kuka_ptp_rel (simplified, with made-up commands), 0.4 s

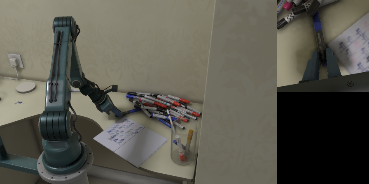R joints -19 57 117 34 -6 70, 455 -10 20, 36 -46 -81, -78 -62 0, 15. Camera -571 -440 880, 79 25 -56, 28 -96 -3

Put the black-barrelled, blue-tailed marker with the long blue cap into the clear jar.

PTP_REL {A1 -3.63, A2 -1.00, A3 2.25, A4 0.73, A5 1.00, A6 3.72}
GRIP(9.2)
